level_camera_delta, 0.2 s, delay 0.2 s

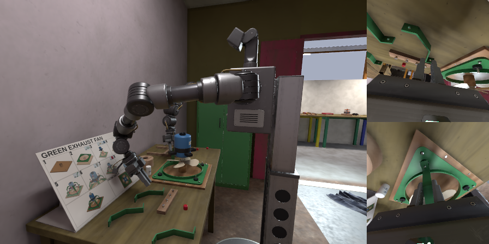R -65 363 1117, 13 97 -21, 87 -1 50, 21. L -165 396 771, 57 82 -2, 4 0 100, 16. Base. Camera 459, 0 14 99, 100 0 0

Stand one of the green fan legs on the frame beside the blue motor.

R500500500500500500515 L507510499 B500500500
